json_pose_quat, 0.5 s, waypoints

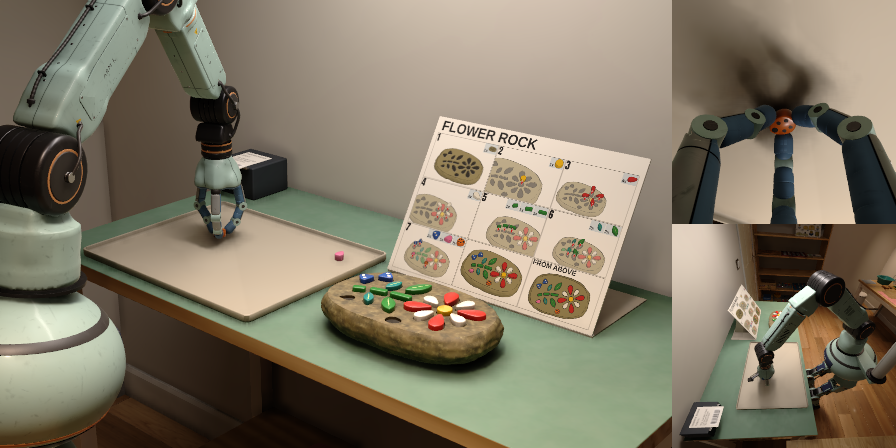R 474 164 30, 0 0 -100, 17 -98 0, 18, tips 0 -17 147, 14 8 146, -16 9 146. Base. Camera -817 -1281 753, 70 62 -35, 66 -75 0
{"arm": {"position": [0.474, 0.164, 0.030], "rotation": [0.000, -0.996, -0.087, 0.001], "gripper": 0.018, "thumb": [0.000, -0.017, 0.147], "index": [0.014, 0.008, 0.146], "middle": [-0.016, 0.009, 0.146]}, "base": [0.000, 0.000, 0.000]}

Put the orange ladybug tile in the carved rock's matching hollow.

{"arm": {"position": [0.454, 0.091, 0.081], "rotation": [-0.002, -0.973, -0.231, 0.002], "gripper": 0.003, "thumb": [0.000, -0.013, 0.145], "index": [0.009, 0.006, 0.144], "middle": [-0.011, 0.006, 0.144]}}
